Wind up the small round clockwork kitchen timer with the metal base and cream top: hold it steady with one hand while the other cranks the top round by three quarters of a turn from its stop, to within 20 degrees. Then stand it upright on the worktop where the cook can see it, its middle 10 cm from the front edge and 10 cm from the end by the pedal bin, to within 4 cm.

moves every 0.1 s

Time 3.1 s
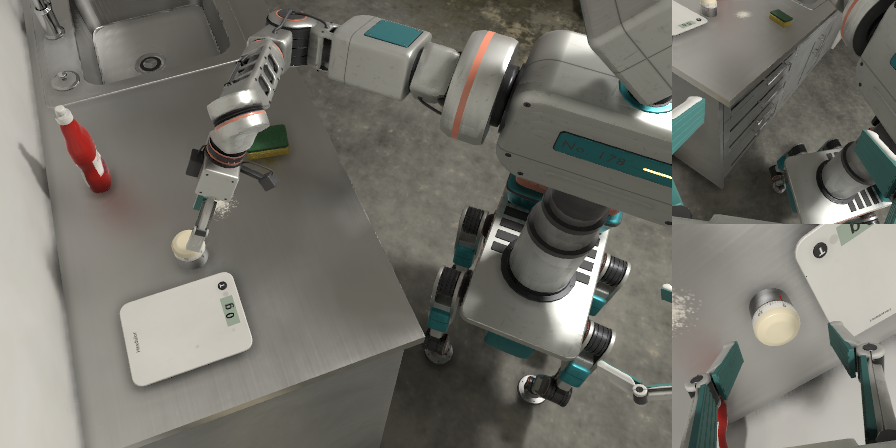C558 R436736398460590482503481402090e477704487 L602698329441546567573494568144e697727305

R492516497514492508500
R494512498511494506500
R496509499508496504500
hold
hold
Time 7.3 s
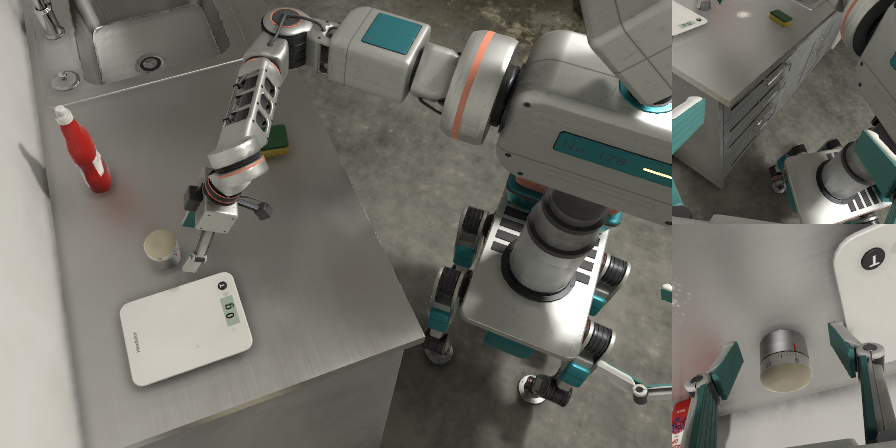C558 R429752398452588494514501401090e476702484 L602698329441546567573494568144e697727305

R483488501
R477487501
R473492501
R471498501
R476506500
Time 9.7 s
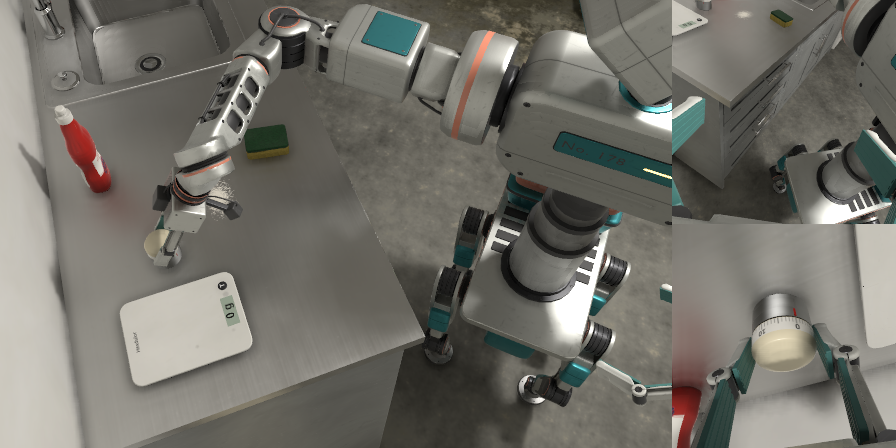C558 R415752398453588494514501401060e475699481 L601699329441546566572494569139e697727305

R522475497498499499500 L474512513497495499500
R534471495497499498500 L466515517496493499493
R548470493496498496500 L461518519495492499500
R558472490496498495500 L459519519495491500493
R565475487496498495500 L458521519495491500500
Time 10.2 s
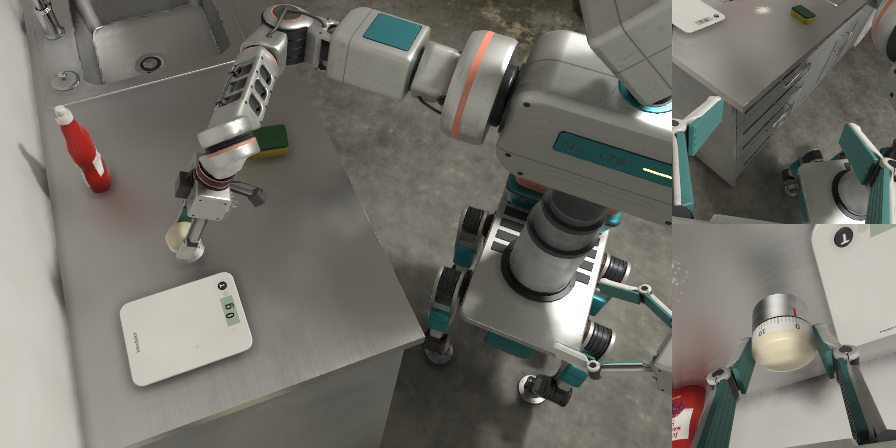C558 R431741395456589489516496401060e476700483 L587705336436551558566498575118e691730306

R568479485496498495500 L458521519495491500493e474512505
R570483484495499494500e498493496 L458522519495491500500
R570486483495498494500 L458521519495492500494
R570489482495498494500 L459522519495491500500
R571490481495498494500 L459522518495491500492
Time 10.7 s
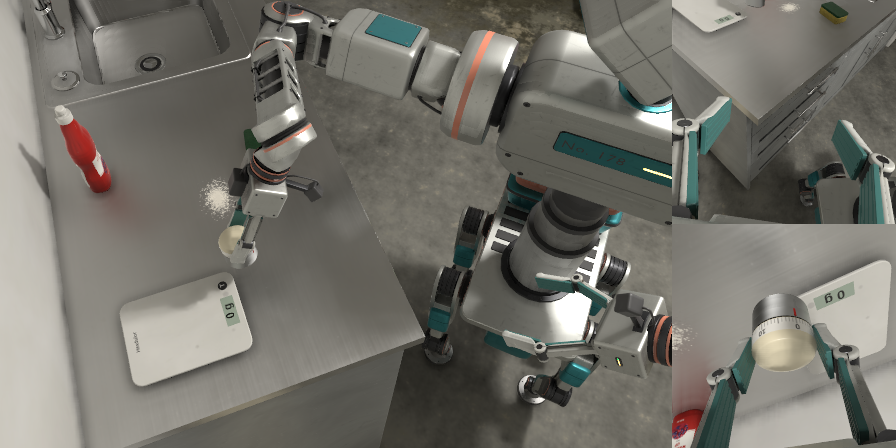C558 R457735388462591482517488402060e476697482 L571713344430554546557503582101e680734308

R571493479495498494500 L459523518495491499500
R571494478495498494500 L459523518495491499494
R570496477495498494500e499476477 L459524517495491500500
R570498476495498494500e499476473 L459524517495491500500
R570499475494498494500e499478471 L459525517495491500500
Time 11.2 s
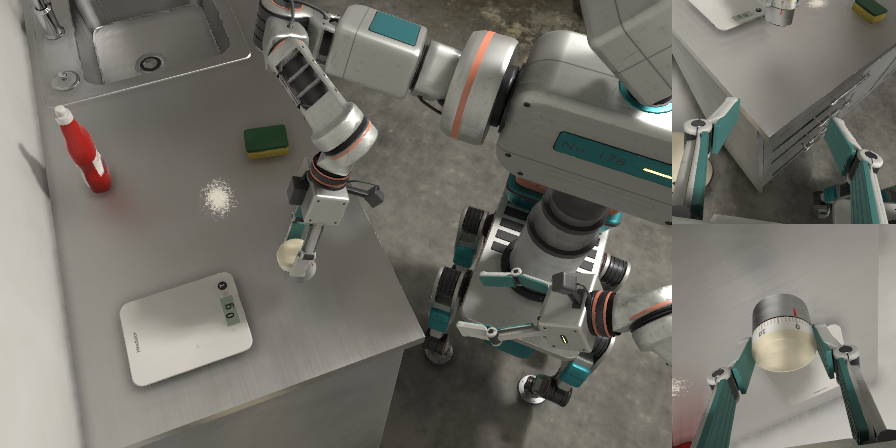C558 R484733380468592476518481404060e475687474 L555723350426558534547508588090e670735311

R570500474494498494500e500477466 L459525516495491500500
R569502473494498494500 L460526515495491500500
R568503472495498494500 L461526514495491500500e469507515
R563504473495498494500 L464524513495492500500
R556504475495498494500 L468522511495493500500
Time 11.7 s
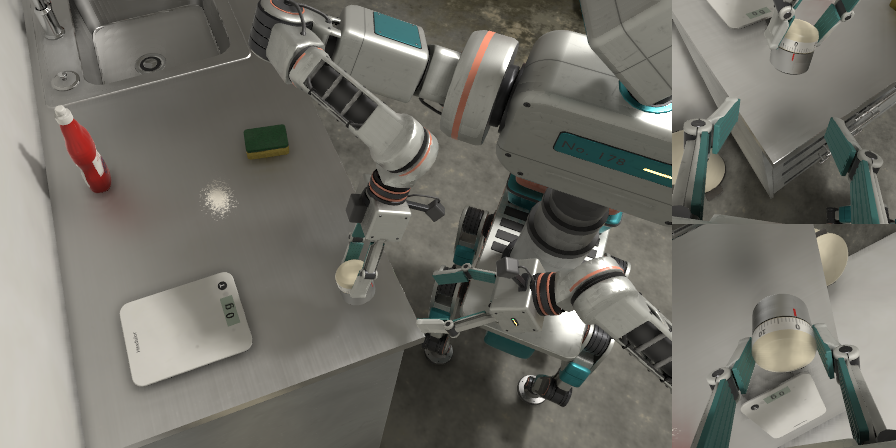C558 R510733369474591469519473406060e476677459 L539733356423560522537513592090e658737316

R544504480496498495500 L474518508496494500500
R534503484497498496500 L481514506
R522502490 L488509503
L494505502499499500500
hold
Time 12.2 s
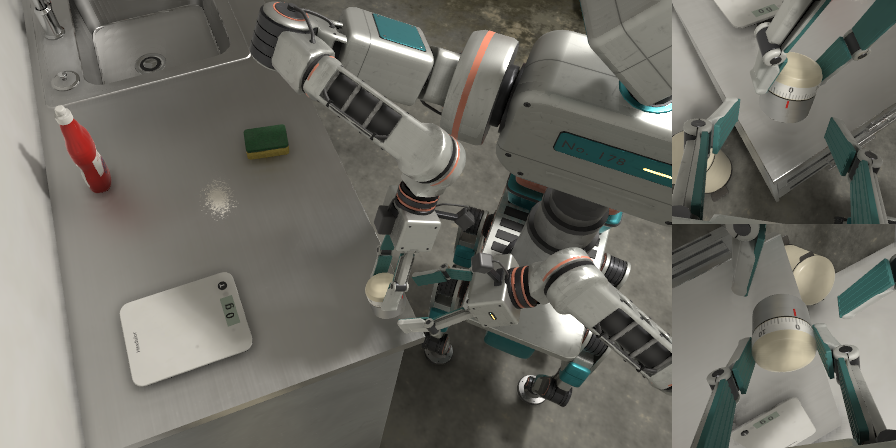C558 R520734364478591465519469407060e478672450 L533737358422561517533516593090e652738319

R501500499
hold
hold
hold
L496503501
L491507503
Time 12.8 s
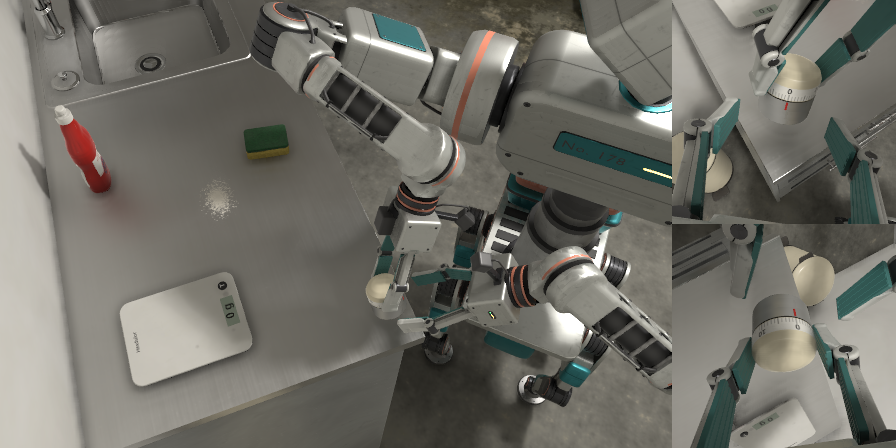C558 R520734364479591465519469407060e478672449 L533737358422561516532516593090e652738319

L483513504
L479516506501500500500
L478516505
L482514504
L486510503
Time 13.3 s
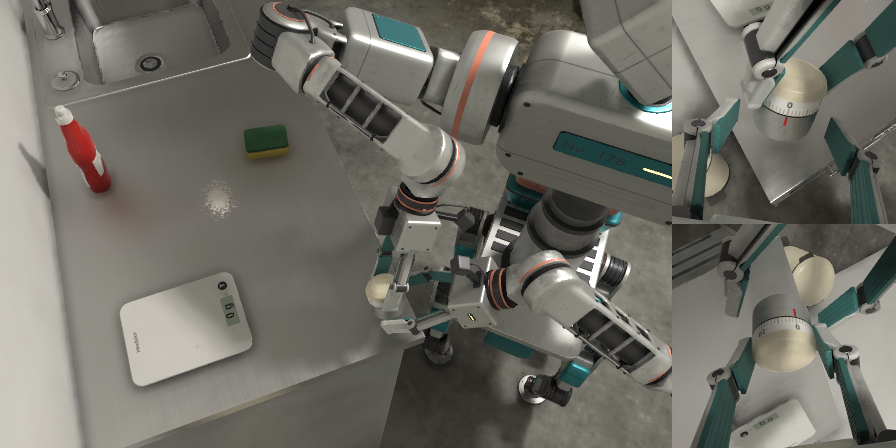C558 R520734364479591465519469407060e478672449 L526743360422561517533515593090e647740323

L491507502
L495504501
hold
hold
L500500500500500501460
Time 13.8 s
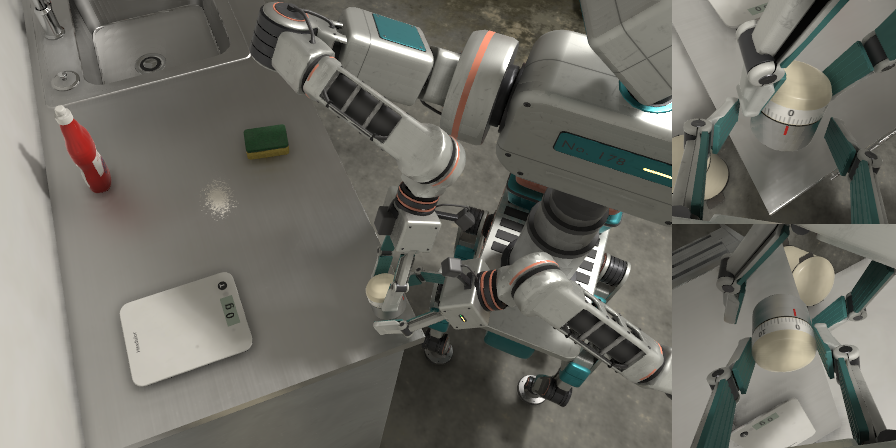C558 R520734364479591465519469407060e478672449 L523745361422561517532516593090e646741324

L500500500500500501460
L500500500500500500460
L500500500500500500460
L500500501500500500460
L500500501500500500490
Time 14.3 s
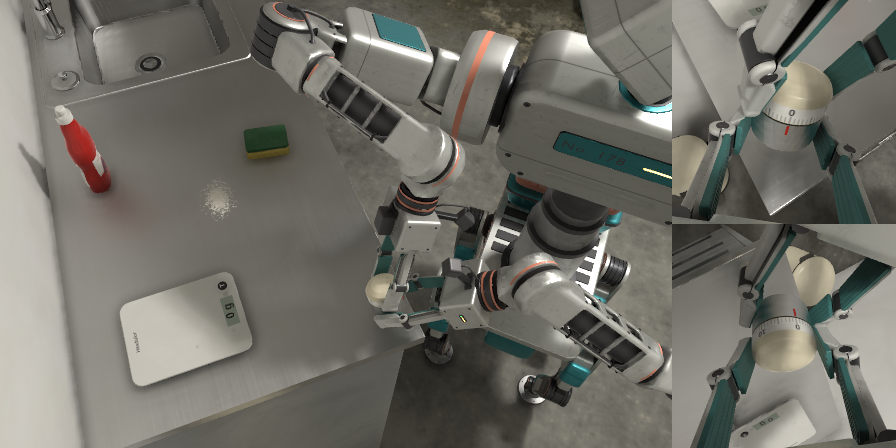C558 R520734364479591465519469407060e478672449 L523745360422560517532516593060e646741324

R500500500499500500519 L500500501500500500490
L500500501500500500490
hold
hold
R500500500501500499500
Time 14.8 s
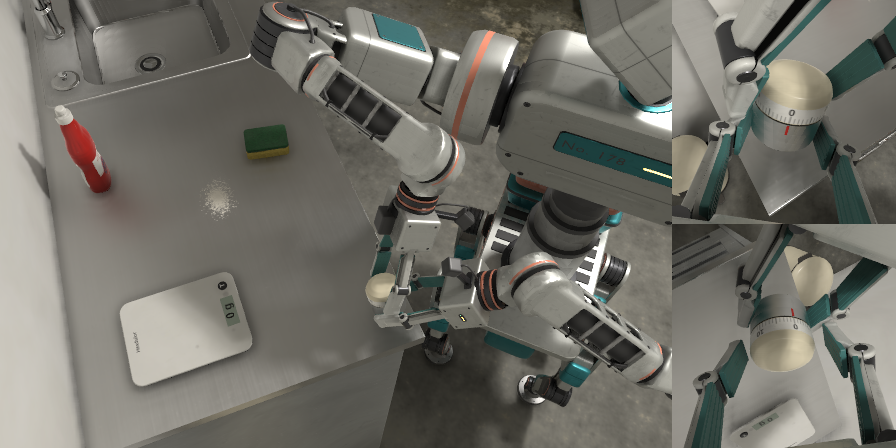C558 R520734364479591465519468407080e478673450 L523745361422560517532516593060e646741324

R500500500501498496500e496509505
R499499500502495491500
R499499500503492487500
R498498500504490484500
R499499500504489483500
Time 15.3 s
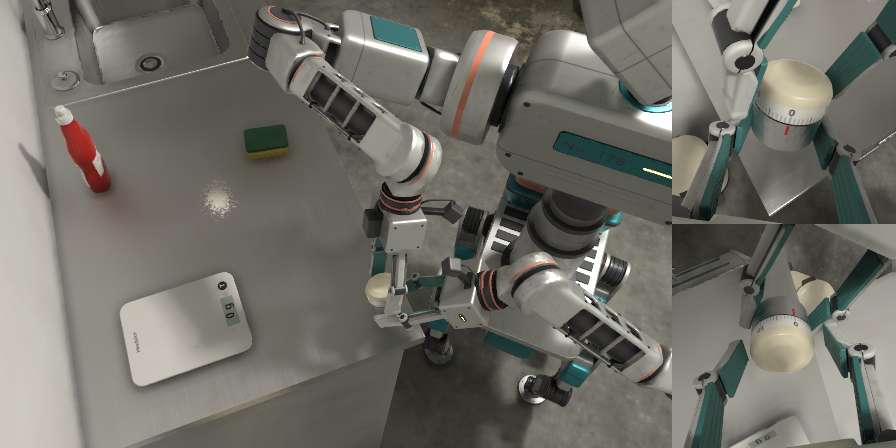C558 R520734364494594467523469408080e476677454 L523745361422560517532516593060e646741324

R499499500504489482500
R499499500504489482500
R498499500504489482500
R499499499503490484500
R499499499503492486500
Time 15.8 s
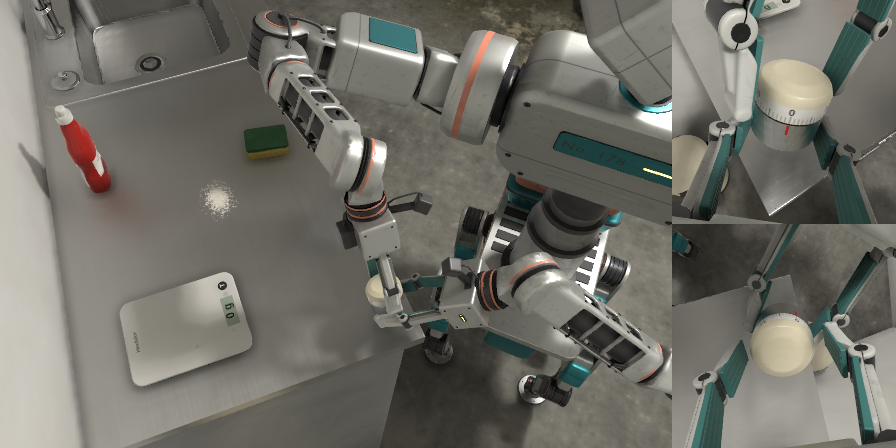C558 R520734364521594473529468410080e474684459 L523745361422560517532516593060e646741324

hold
hold
hold
R500500501500500499460
R500500501500500500460
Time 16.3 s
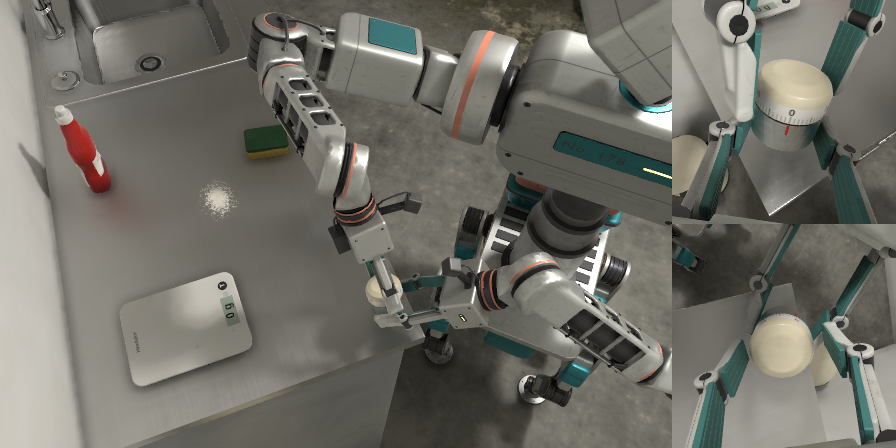C558 R519734364527593475529467410071e474685459 L523745361422560517532516593060e646741324

R500500500500500500460
R500500499499500500460 L500500501500500500500
R500500499499500500490
R500500499499500500490
R500500500500500500490
hold
hold
L500499501
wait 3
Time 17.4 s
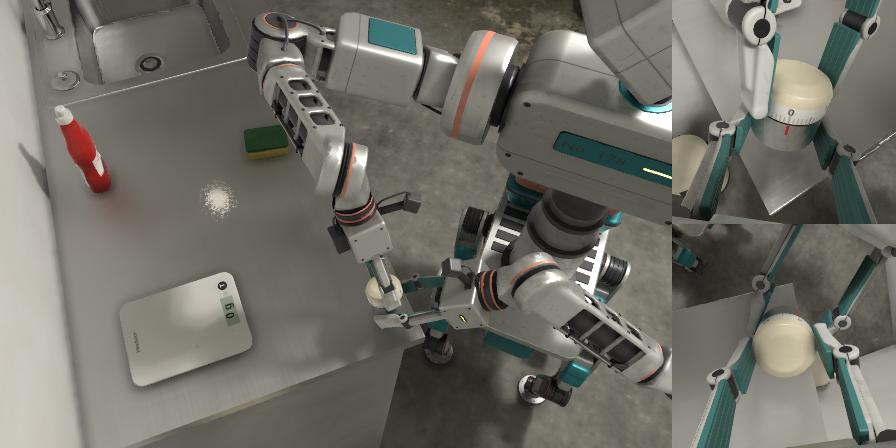C558 R519734364528593475529467410060e474685459 L523745360422560516532516594060e646741324

R500500499503511497500
R500500499507525494500
R500500499512543489500
R500500499516556485500
R500500500519565483500e500500501
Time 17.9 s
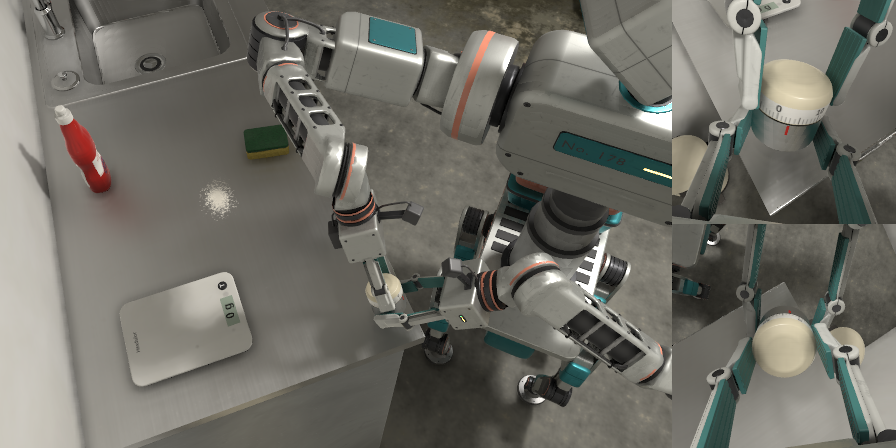C558 R519734364528593475494476403060e474684459 L523745361422560517532516593060e646741324

R500500500520569482500
R500500500521570482500e499503500
R500500500521570482500
R500501500521570482500
R500501500521571481500
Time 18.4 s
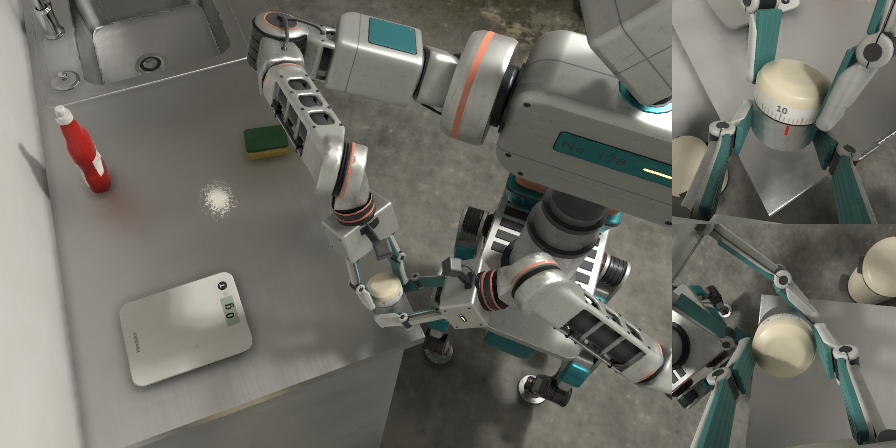C558 R519734364528593475416511447060e474685459 L523745361422560517532516593060e646742324

R501501500521571481500e500501499
R501500500521571481500
R501500500521570481500
R501500500522570481500e499502499
R502500501522570481500
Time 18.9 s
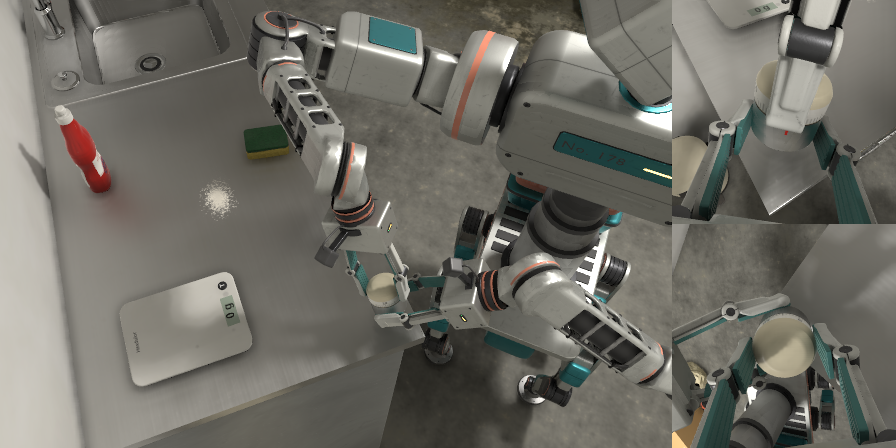C558 R519734364528593474416536540060e474685459 L524745361422560517532516593060e646742324

R502500501522571481500
R502500501522571481500
R502500500521570481500e500500499
R502500500521570481500
R502500500521570480500
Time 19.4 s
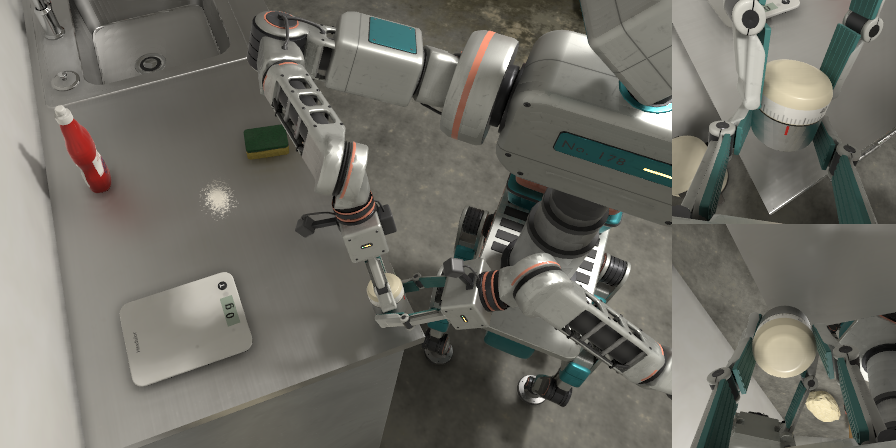C558 R519734364527593474496528596060e474685459 L524744361422560517532515593060e647742324

R502500500521570480500e500500499
R502500500521569481500
R502500500519564482500
R502500499517557484500e499503498
R502500499514546487500
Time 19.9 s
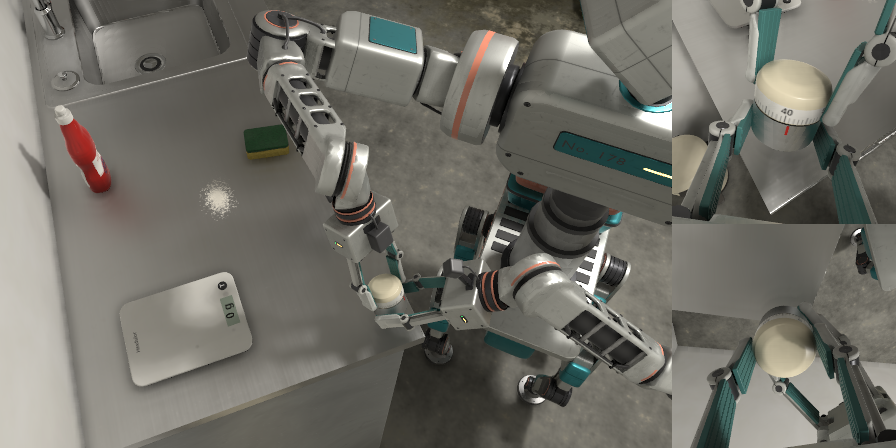C558 R519734364527593475576496564060e474684459 L524745360422560517532515594060e647741324

R502500499510535490500
R501500499506522493500
hold
hold
hold
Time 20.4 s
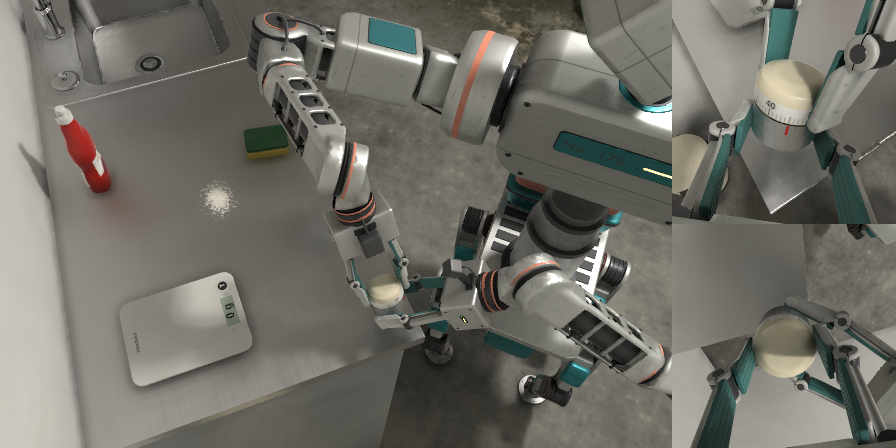C558 R519734364527593475592483537060e474685459 L524745360422560517532515594060e647741324

hold
hold
L499500502499500500520
hold
L499500502
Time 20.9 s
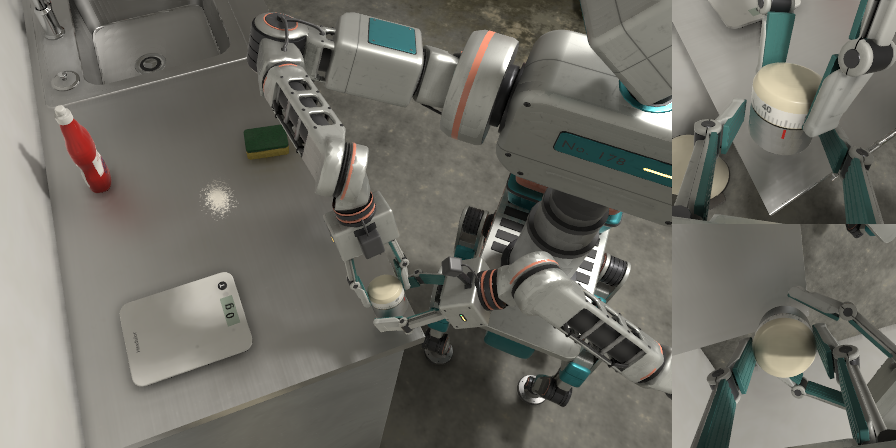C558 R519734364527593475592483536060e474685459 L523744361422560516532516593081e646741324

R500499500 L500501500500500500500
L506496498
L517488496
R497501501502500502500 L531479491e520495485
R492504503504500504500 L545471484
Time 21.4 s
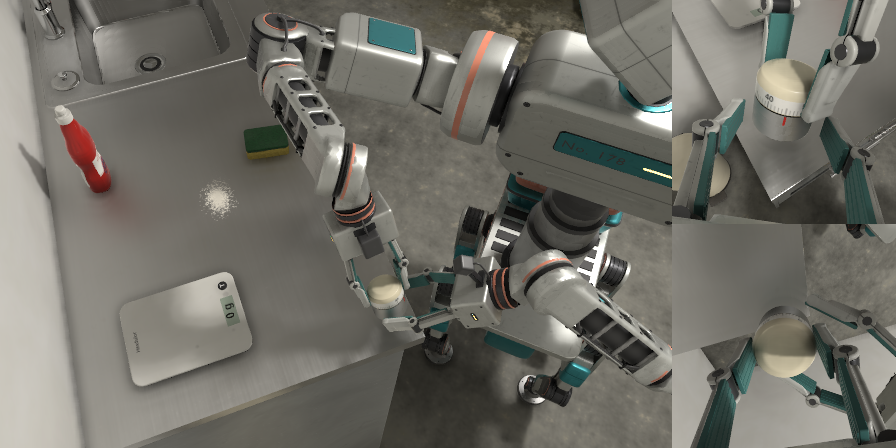C558 R519734364527593475592483536060e474685459 L529741359422560516532516593080e649740322

R485510505508500508500 L552469479
R477516507511501512500 L552471477
R472522509514501515500 L545477479
R471527509515501517500 L535483482
R476528508515501516500 L524489487
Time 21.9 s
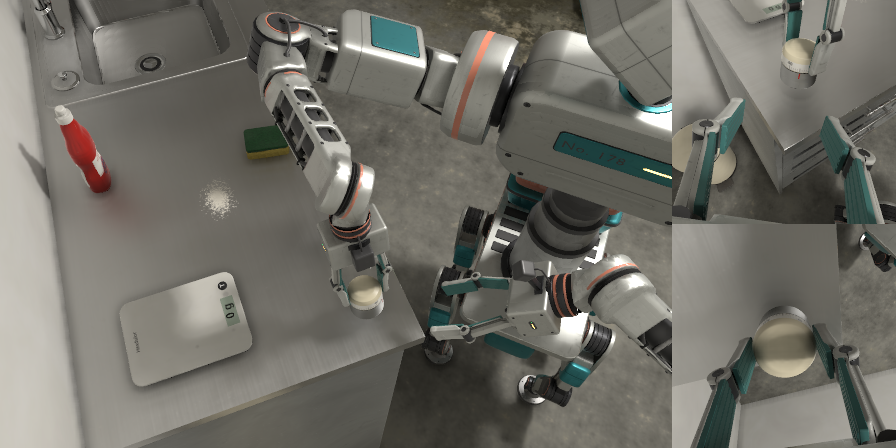C558 R510742367511599491594493534060e475681454 L546731351422560516532516593080e663736313

R483527505512501514500 L514494492
R490523503508500510500
R495519501504500506500
R498515501
R499511500
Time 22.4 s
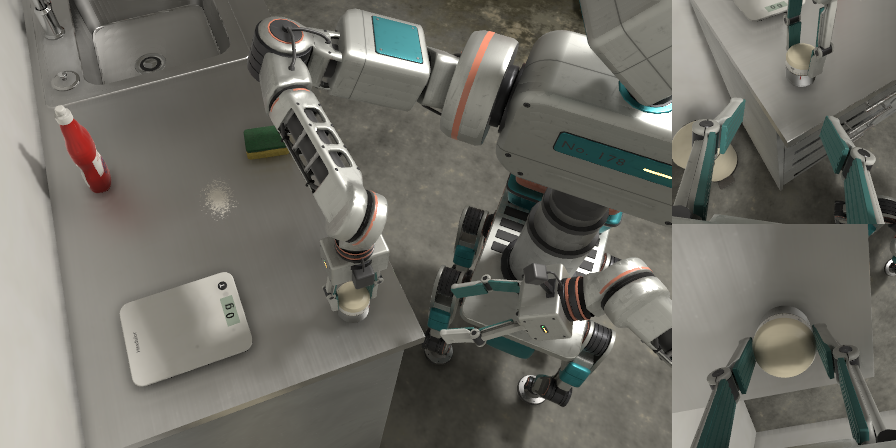C558 R506750368500600500594500533060e476678446 L549730350422560516532516593080e666736312

R500508500
hold
hold
hold
R500500500500500500500
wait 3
R500500500500500500519
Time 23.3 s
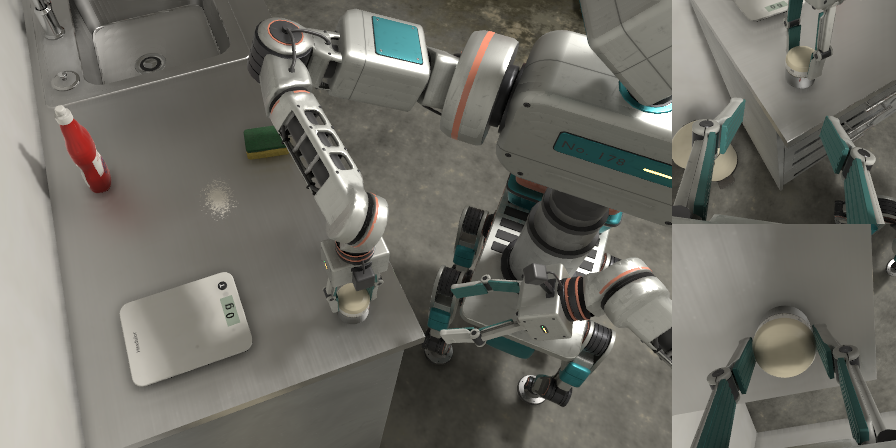C558 R507751368499600500594501533060e476678446 L549730350422560516532516593080e666736312

R500501500
R500502500
hold
hold
R500490500
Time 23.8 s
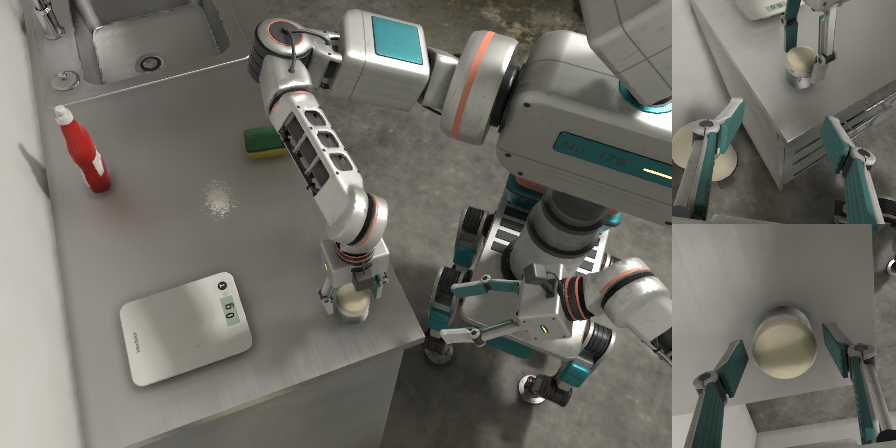C558 R507752368499600500594501533080e476679446 L549730350422560516532516593080e666736312

R500476500
R500457500
R501445500
R501441500e509476503
R501444501e509478502
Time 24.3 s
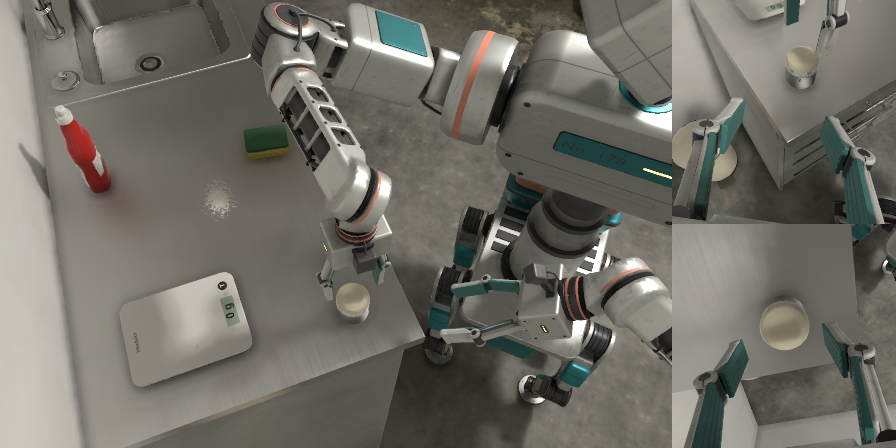C558 R507735368499600499594501533080e478672447 L549730350422560516532516593080e666736312

R500454501
R500464500
R500477500
R500487500
hold
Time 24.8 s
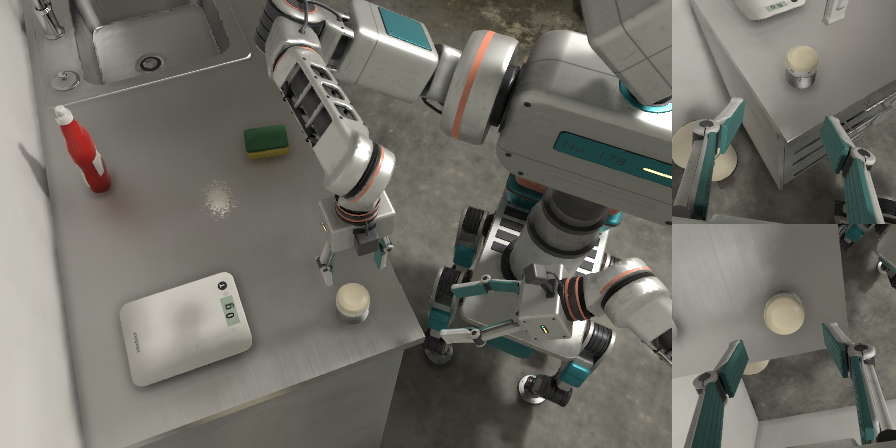C558 R507723368500600500594501533080e481666448 L549730350422560516532516593080e666736312

hold
hold
hold
hold
hold
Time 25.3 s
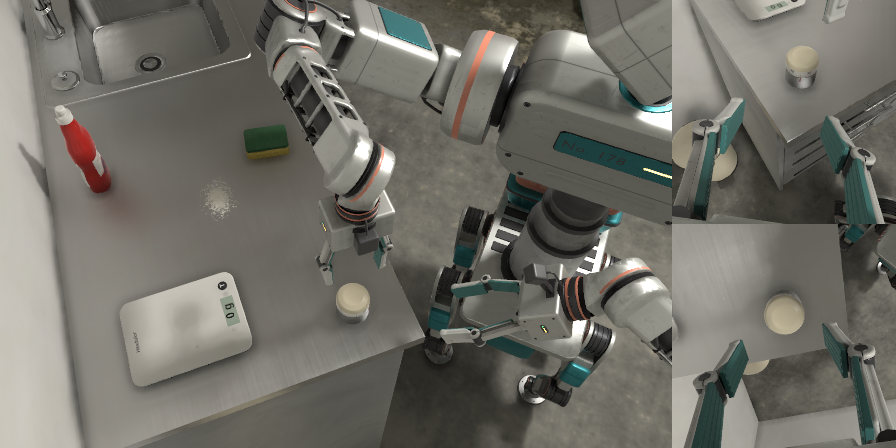C558 R507723368499600500594501533080e481666448 L549730350422560516532516593080e666736312

hold
hold
